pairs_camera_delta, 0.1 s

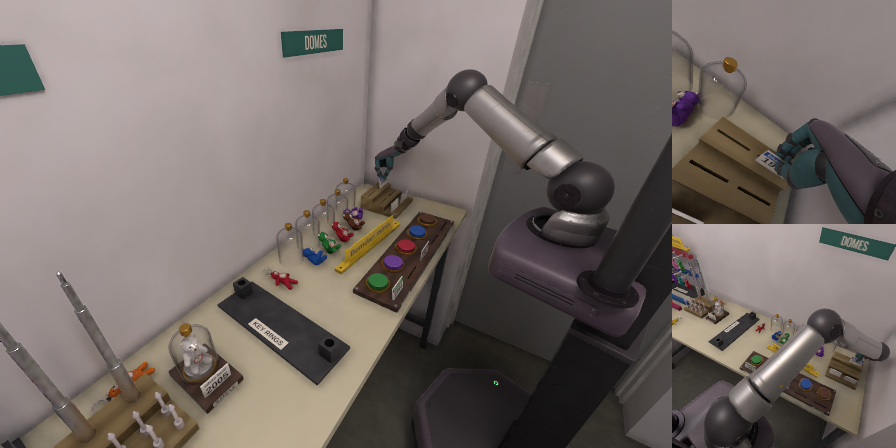R 193 -195 1325, 0 85 53, -84 -29 46, 0, tips 15 42 123, 23 53 125, 6 52 125, -10 40 63, -21 39 57. Base. Camera 1499, 0 -84 -54

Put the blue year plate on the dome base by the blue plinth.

position x=+20 y=+17 z=-48 rotation rx=-0.1 ry=+0.3 rz=-0.4 thumb thumb_x=+8 thumb_y=+44 thumb_z=-32 index index_x=-6 index_y=-25 index_z=-15 middle middle_x=-2 middle_y=-25 middle_z=-18 ring ring_x=+0 ring_y=+0 ring_z=-2 little little_x=+1 little_y=+0 little_z=-3
